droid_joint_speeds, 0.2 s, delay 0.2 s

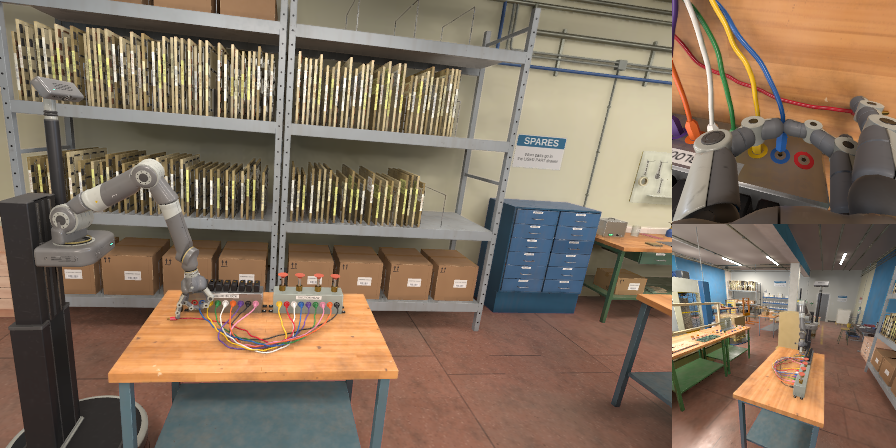R joints 13 52 14 116 113 -10 66, 562 16 54, 17 4 -98, -98 0 -17, 0, tips 0 -13 159, 30 95 176, 0 9 162, -30 95 176. Torso joints 978. Base. Camera 862 -1673 925, 18 95 -24, 98 -17 8

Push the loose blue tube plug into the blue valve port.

[-0.01, 0.00, 0.01, 0.00, 0.01, -0.01, 0.01, 1.00, 0.000, 0.000, 0.000, 0.000, 0.000, 0.000, 0.000, 0.000, 0.000, 0.000, 0.000, 0.000, 0.000, 0.000, 0.000, 0.00]
